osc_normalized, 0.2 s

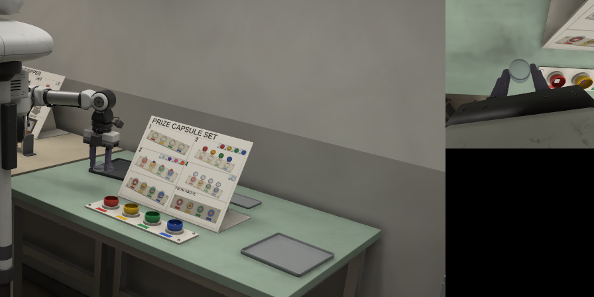R 594 -27 962, 0 1 -100, 28 -96 -1, 43. Base. Camera -867 -1486 1610, 80 53 -26, 57 -81 10

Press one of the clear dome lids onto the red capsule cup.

[-0.184, -0.285, -0.005, 0.000, 0.000, 0.000, 0.28, 0.000, 0.000, 0.000]
